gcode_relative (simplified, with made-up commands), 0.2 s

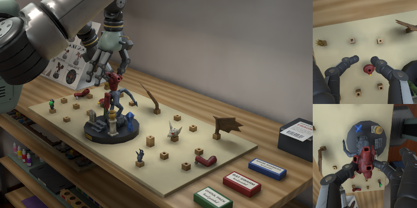R 476 -5 205, -4 1 -100, -100 -1 4, 26, tips 0 -22 144, 23 78 145, 0 22 146, -23 77 145. L 604 195 120, 41 -11 -90, -25 -97 1, 24, tips 0 22 145, 23 -103 129, 0 -20 147, -23 -103 129. Base. Camera -264 -1044 638, 61 69 -39, 75 -66 0

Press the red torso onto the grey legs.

T1 G91 G1 X1.0 Y0.8 Z5.1 A0.0 B0.0 C0.0 S11.2
